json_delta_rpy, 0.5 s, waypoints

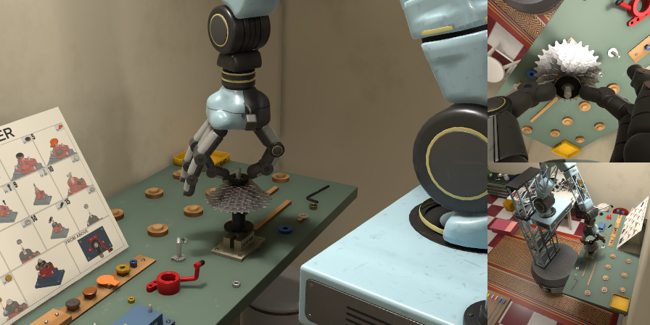R 527 -73 150, 3 -1 -100, 64 77 1, 32, tips 0 -30 159, 30 95 176, 0 25 160, -30 94 176. Camera -206 791 618, 60 -72 -36, -77 -64 0

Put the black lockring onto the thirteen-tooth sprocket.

{"arm": {"position": {"x": 0.3, "y": -0.8, "z": -0.2}, "rotation": {"roll": 0.6, "pitch": 1.3, "yaw": -44.2}, "grip": 0.11, "thumb": {"thumb_x": 0.0, "thumb_y": 13.1, "thumb_z": -6.7}, "index": {"index_x": 0.0, "index_y": 0.1, "index_z": -0.1}, "middle": {"middle_x": 0.0, "middle_y": -21.4, "middle_z": -11.6}, "ring": {"ring_x": 0.0, "ring_y": 0.1, "ring_z": -0.1}}}
